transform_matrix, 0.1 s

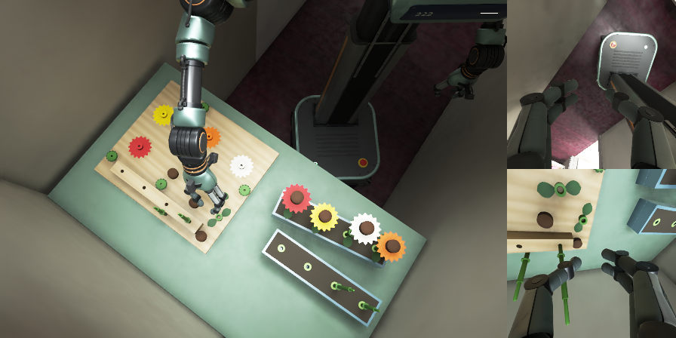R 463 -564 169, 48 9 -87, 35 89 28, 29, tips 0 -23 146, 12 23 147, -12 22 147. L 55 254 -12, 0 3 -100, 1 -100 -3, 39, tips 0 29 145, 12 -28 147, -12 -28 147. Base. Camera 628 -448 1168, -25 1 -97, 2 100 1
right matrix: -0.808 0.348 0.476 0.463 0.439 0.894 0.091 -0.564 -0.394 0.282 -0.875 0.169; gripper: 0.029; thumb: 0.000 -0.023 0.146; index: 0.012 0.023 0.147; middle: -0.012 0.022 0.147
left matrix: 1.000 0.011 0.004 0.055 0.011 -1.000 0.028 0.254 0.004 -0.028 -1.000 -0.012; gripper: 0.039; thumb: 0.000 0.029 0.145; index: 0.012 -0.028 0.147; middle: -0.012 -0.028 0.147
base: 0.000 0.000 0.000

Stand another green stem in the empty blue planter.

right matrix: -0.750 0.445 0.489 0.441 0.520 0.854 0.021 -0.613 -0.408 0.270 -0.872 0.146; thumb: 0.000 -0.024 0.146; index: 0.012 0.023 0.146; middle: -0.012 0.023 0.147
left matrix: 1.000 0.011 0.002 0.055 0.011 -1.000 0.028 0.254 0.003 -0.028 -1.000 -0.012; gripper: 0.040; thumb: 0.000 0.029 0.146
